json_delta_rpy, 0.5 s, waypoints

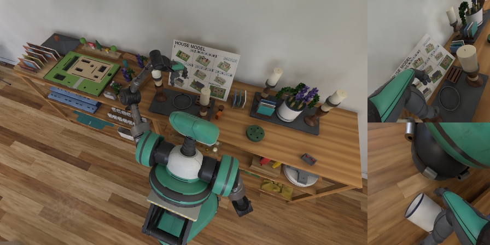R 261 -331 139, 29 -53 -80, -31 74 -60, 96, tips 15 -35 107, 21 129 108, 4 130 109, -12 130 106, -30 123 86. L 492 172 1062, 0 1 -100, -92 40 0, 64, tips 14 -7 125, 24 -86 126, 7 -86 125, -10 -40 66, -21 -39 60. Base. Camera -130 -118 1815, 45 20 -87, 36 -93 -2

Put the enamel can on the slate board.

{"right": {"position": {"x": 6.2, "y": -12.0, "z": -76.5}, "rotation": {"roll": 0.1, "pitch": 0.0, "yaw": 0.0}, "thumb": {"thumb_x": 0.1, "thumb_y": -0.1, "thumb_z": -0.1}, "index": {"index_x": -0.1, "index_y": 0.0, "index_z": 0.0}, "middle": {"middle_x": 0.2, "middle_y": -0.5, "middle_z": 0.7}, "ring": {"ring_x": 0.1, "ring_y": 0.0, "ring_z": 0.0}, "little": {"little_x": -0.1, "little_y": 1.5, "little_z": -1.1}}, "left": {"position": {"x": 0.4, "y": 0.0, "z": -0.6}, "thumb": {"thumb_x": 0.1, "thumb_y": -0.1, "thumb_z": 0.0}, "index": {"index_x": 0.0, "index_y": -0.2, "index_z": 0.0}, "middle": {"middle_x": 0.0, "middle_y": -0.2, "middle_z": 0.0}, "ring": {"ring_x": 0.0, "ring_y": 0.0, "ring_z": 0.1}, "little": {"little_x": 0.2, "little_y": -0.1, "little_z": -0.3}}, "base": {"forward": 0.1, "left": -0.1, "turn_left": 0.0}}
